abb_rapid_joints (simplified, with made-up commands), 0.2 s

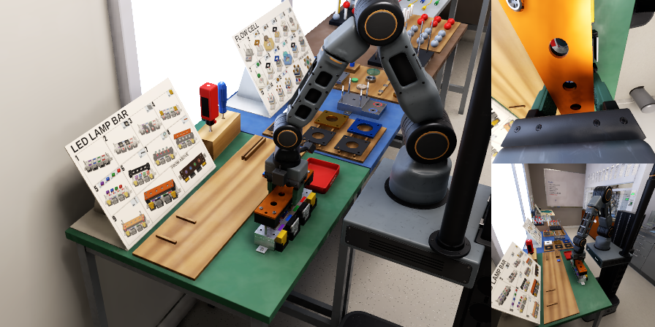R joints -24 21 133 1 26 113, 357 136 94, 0 1 -100, -100 0 0, 56. Torso joints 586. Base. Camera -155 1264 1029, 40 -72 -56, -87 -48 0
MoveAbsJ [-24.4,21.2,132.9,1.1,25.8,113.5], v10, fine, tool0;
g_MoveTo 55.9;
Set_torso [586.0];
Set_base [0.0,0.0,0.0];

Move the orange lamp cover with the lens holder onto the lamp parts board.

MoveAbsJ [-23.7,19.2,130.1,0.8,30.7,113.0], v150, fine, tool0;
g_MoveTo 45.9;
Set_base [0.2,0.0,0.0];
